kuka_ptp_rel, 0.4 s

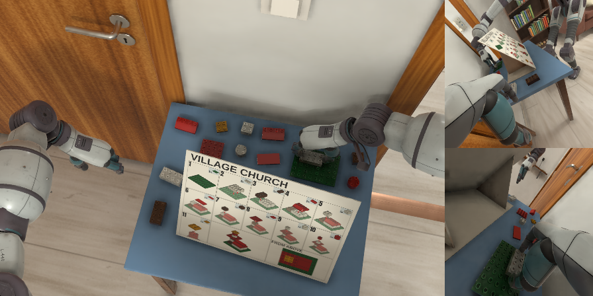R joints 115 62 -99 106 94 -39 -21, 702 -225 32, 0 1 -100, 52 85 1, 36, tips 22 19 153, 21 96 154, 9 55 80. L joints 124 46 -104 63 133 -84 -103, 807 342 95, 1 0 -100, 40 92 0, 50, tips 22 -10 153, 21 -106 155, 8 -54 93. Torso joints 331. Base. Camera 227 138 1449, 37 -8 -93, -28 -96 -2

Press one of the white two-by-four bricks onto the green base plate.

R: PTP_REL {A1 1.34, A2 0.38, A3 -0.63, A4 0.88, A5 0.04, A6 -0.29, A7 0.71}
R: GRIP(21.2)
L: PTP_REL {A1 0.14, A2 0.28, A3 0.01, A4 0.47, A5 -0.05, A6 0.12, A7 0.14}
